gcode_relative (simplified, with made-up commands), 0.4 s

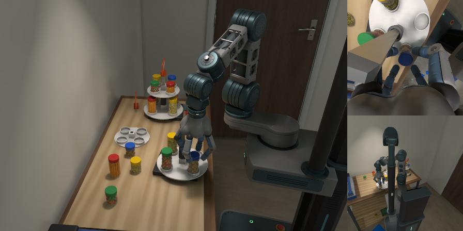R 352 217 131, 0 0 -100, -98 22 0, 54, tips 0 -37 157, 37 0 157, 0 36 157, -36 0 157. Base. Camera 200 1084 806, 22 -83 -51, -96 -26 2

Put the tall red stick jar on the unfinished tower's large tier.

G91 G1 X19.5 Y28.5 Z40.3 A-0.9 B-0.3 C-5.6 S54.1
